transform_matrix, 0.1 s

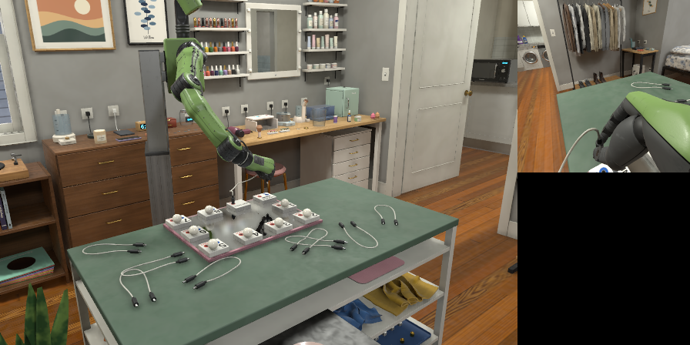R 283 -579 941, 26 55 -80, 94 -34 7, 0, tips 16 36 124, 17 58 125, 7 45 62, -10 43 55. Base. Camera -98 -2019 1415, 23 93 -29, 97 -24 -2
matrix: 0.237 0.937 0.257 0.283 0.763 -0.343 0.548 -0.579 0.601 0.066 -0.796 0.941; gripper: 0.000; thumb: 0.016 0.036 0.124; index: 0.017 0.058 0.125; middle: 0.007 0.045 0.062; ring: -0.010 0.043 0.055
base: 0.000 0.000 0.000

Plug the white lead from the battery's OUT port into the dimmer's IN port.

matrix: 0.262 0.932 0.250 0.282 0.765 -0.359 0.535 -0.579 0.589 0.051 -0.807 0.936; thumb: 0.017 0.047 0.121; index: 0.018 0.048 0.121
